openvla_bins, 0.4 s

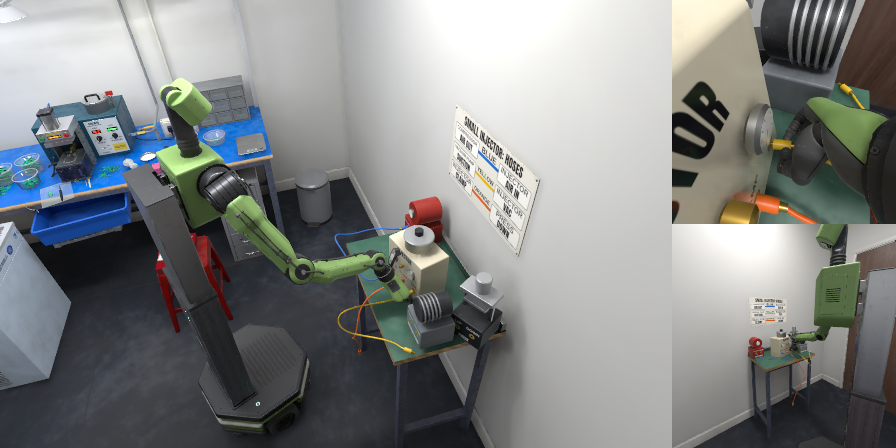R 277 269 1644, 45 36 82, 37 76 -54, 1, tips 14 35 106, 18 57 108, 6 45 63, -10 43 56. Base. Camera 2131, -7 -76 -65

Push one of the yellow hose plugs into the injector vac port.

130 125 129 129 128 138 0 128 128 128 128 128 128 128 128 128 128 128 128 128 128 128
